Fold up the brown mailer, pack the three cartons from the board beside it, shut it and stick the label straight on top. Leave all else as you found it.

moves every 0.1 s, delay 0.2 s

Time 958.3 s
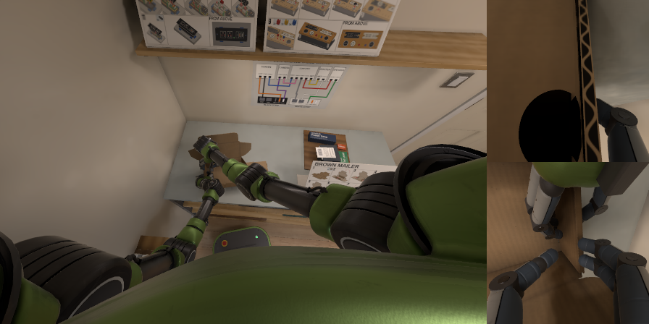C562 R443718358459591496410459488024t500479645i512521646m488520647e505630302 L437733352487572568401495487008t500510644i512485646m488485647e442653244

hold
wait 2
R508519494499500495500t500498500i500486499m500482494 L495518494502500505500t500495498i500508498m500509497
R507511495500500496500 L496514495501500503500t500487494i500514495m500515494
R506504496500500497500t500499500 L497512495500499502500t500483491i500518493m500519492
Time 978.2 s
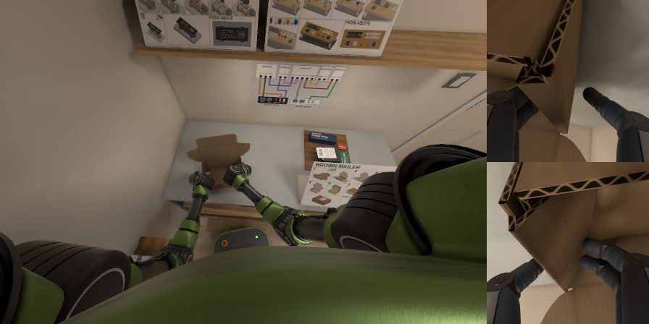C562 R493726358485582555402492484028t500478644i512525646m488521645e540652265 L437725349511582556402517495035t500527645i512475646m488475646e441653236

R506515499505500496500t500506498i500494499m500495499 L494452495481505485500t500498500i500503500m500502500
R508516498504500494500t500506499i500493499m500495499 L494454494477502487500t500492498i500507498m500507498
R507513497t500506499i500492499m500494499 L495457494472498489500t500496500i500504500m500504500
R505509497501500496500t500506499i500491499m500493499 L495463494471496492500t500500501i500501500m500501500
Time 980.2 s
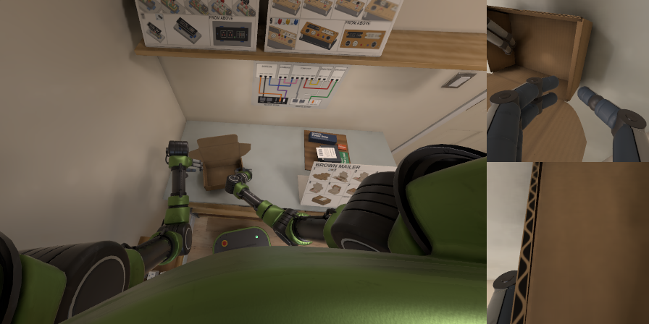C562 R496732358490576564401500484009t500487643i512514645m488513645e540652264 L434700345535592515409537481023t500521646i512481646m488480647e439651255

L501498497
hold
L501498497
hold
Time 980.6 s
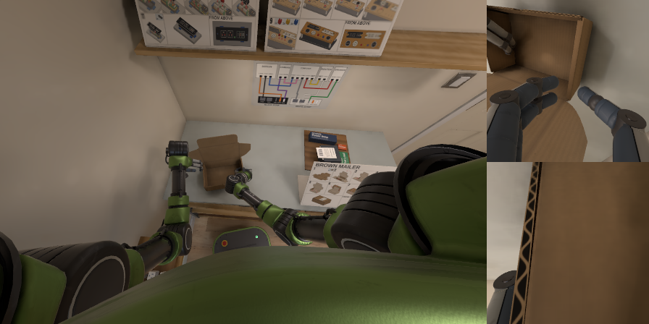C562 R496732358490576564401500484009t500488643i512514645m488513645e540652264 L434700345535592515409537481023t500521646i512481646m488480647e439651254

hold
hold
R501505498503500499500t500514494i500490496m500486494
R502508499505499497500t500511496i500492497m500489495
R503511499506499495500t500508497i500494498m500491496
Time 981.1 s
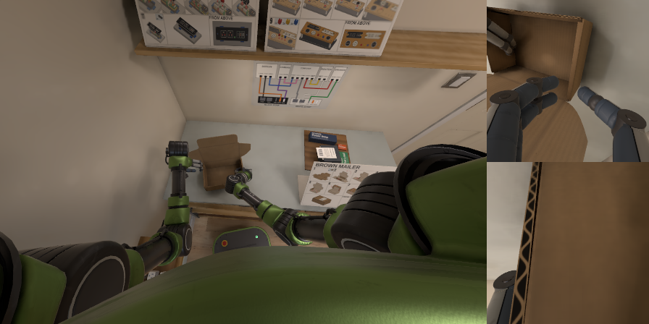C562 R496732358490576564401500484008t500488642i512514645m488513645e540652264 L434700344535592515409537481023t500521646i512481646m488480647e439651254

R503514498506499495500m500494498
R505516498507499496500t500506498i500497499m500496499 L500500500
R506517498508499497500i500497499m500496499
R506515498508500498500t500505499i500498500m500496499
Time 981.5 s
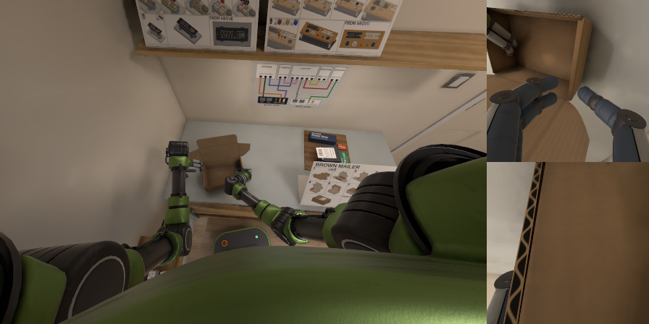C562 R496733359494574567402507483006t500489642i512512644m488511645e537652267 L434700345535592515409537481023t500521646i512481646m488480647e439651255

hold
R507515498t500505499m500497499
hold
hold
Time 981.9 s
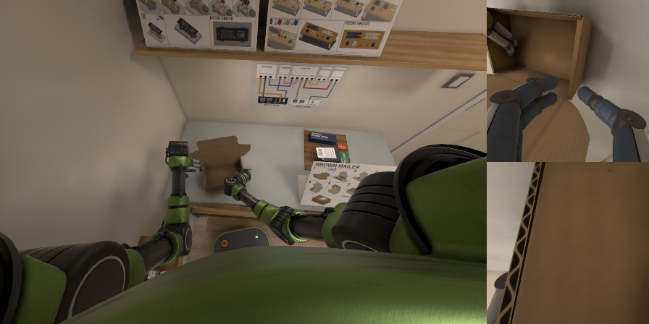C562 R496733359495573568402509483006t500488643i512511644m488511645e537652267 L434700345535592515409538481023t500521646i512481646m488480647e439651255

hold
R506511499503500502500t500511495i500494499m500493497
R504507499500500505500t500518491i500489497m500488495
R503503499497500506500m500488495
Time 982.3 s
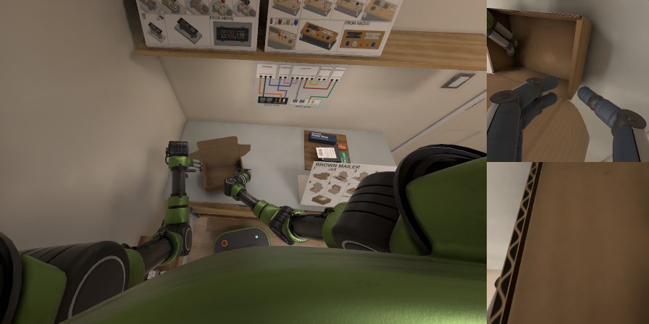C562 R496733359495573569402509484006t500487644i512511643m488510645e537652268 L434700345535592515409538481023t500521646i512481646m488480647e439651255

R501500499496499506500t500518491
R501498499495499505500i500490496
R502497499494499503500m500488495
R513496498495499501500
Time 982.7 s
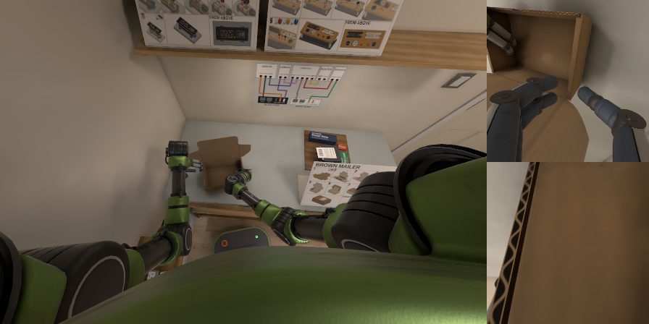C562 R496733358491576564401502484004t500489643i512510644m488510645e539652265 L434700344535592515409537481023t500521646i512481646m488480647e439651254

R525497497
R535498497499498500500
R539499497t500511496i500492497m500491496
R540499497501498500500t500509496
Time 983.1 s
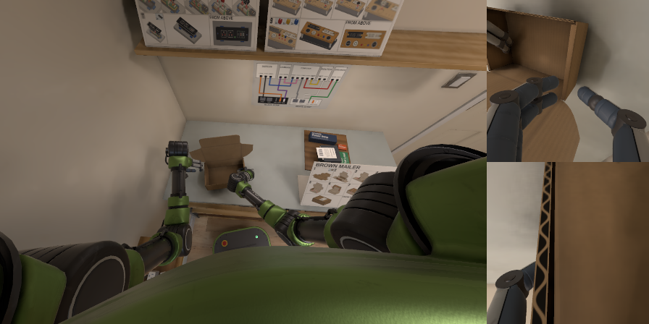C562 R501732357490579560401500483004t500489643i512511644m488510645e542652263 L434700344535592515409538481023t500521646i512481646m488480647e439651254

R540500497i500492497
R540500496501498500500t500510496
R539500496
R540499496500498500500
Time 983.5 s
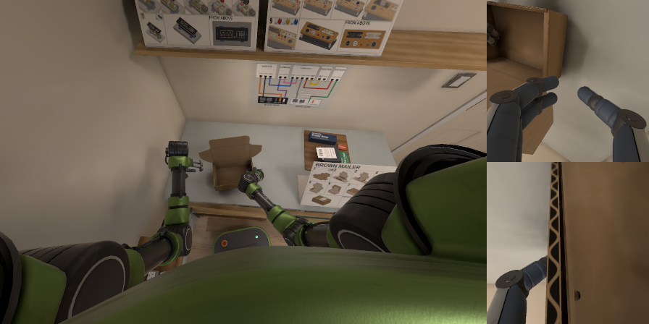C562 R514732356488579560402500481005t500489643i512511645m488510645e548653256 L434700344535592515409537481023t500521646i512481646m488480647e439651254

R540499497
R540499497500499500500
R537500497t500508497i500493497m500493497
R526500497501499500500t500503499i500498499m500498499
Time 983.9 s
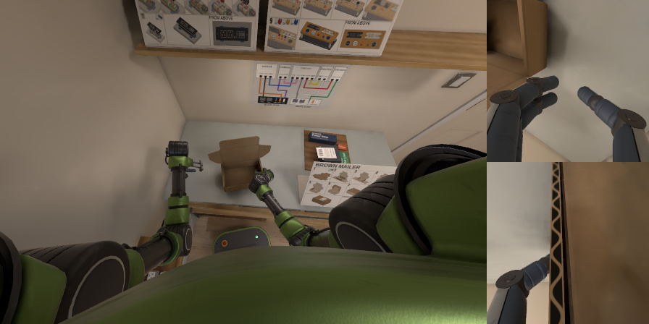C562 R528732355487579560402500478005t500489643i512511645m488510645e553653247 L434700344535592515409537481023t500521646i512481646m488480647e439651254

R514499498t500499500i500501500m500501500
Rt500498500i500502500m500502500
Rt500497500i500503500m500503500
Rt500496500i500504500m500504500
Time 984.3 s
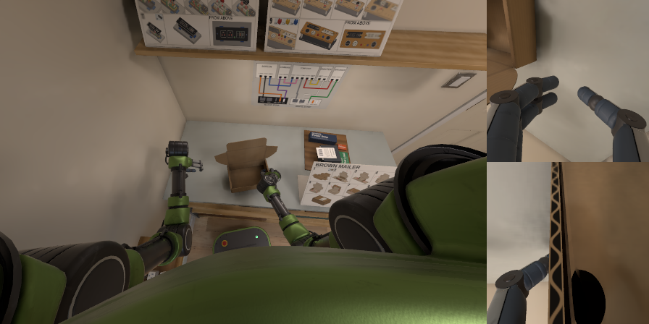C562 R535732355486579560403500478008t500487643i512513645m488512645e553652244 L434700344535592515409537481023t500521646i512481646m488480647e439651254

R500500499t500488501i500511501m500511501
Rm500511501
Rt500491501i500508501m500509501
Rt500496501
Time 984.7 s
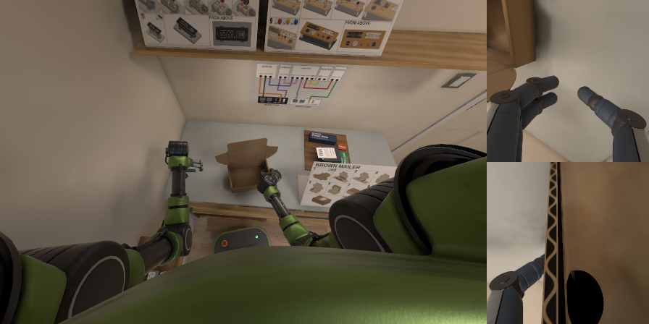C562 R535732355486579560403500478027t500478644i512522646m488521646e553652244 L434700344535592515409537481023t500521646i512481646m488480647e439651254

Rt500498501
R500499501499497502500
R500498502499495504500
R501497502499495504500
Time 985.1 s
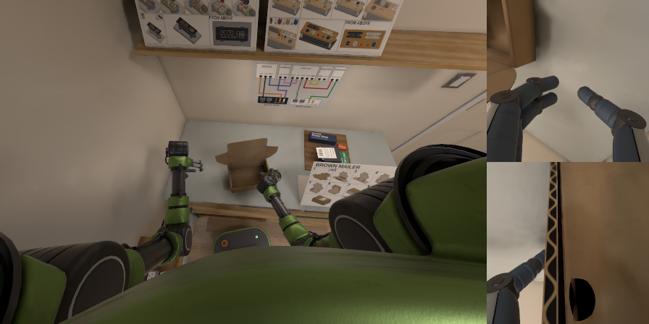C562 R535732355486579560403500477035t500473645i512525646m488525646e553652244 L434700344535592515409537481023t500521646i512481646m488480647e439651254

R501497500499496503500
R502491500496495505500
R504483501492493507500
R505470501488492509500
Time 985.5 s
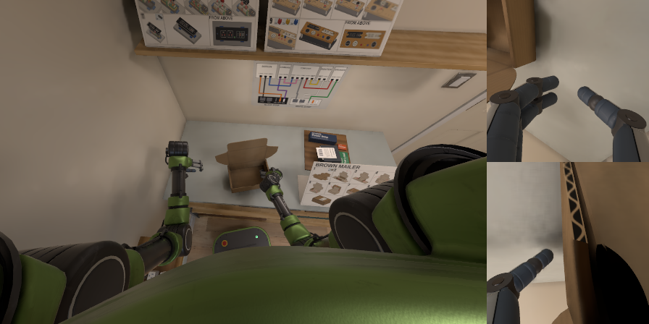C562 R535731355478579557404494472035t500473645i512525646m488525646e553652242 L434700344535592515409537481023t500521646i512481646m488480647e439651254

R506459500485492508500t500495500i500505500m500505500
R507449496483494506500t500488500i500513500m500513500
R508442492482495502500
R509439483484497498500t500492500
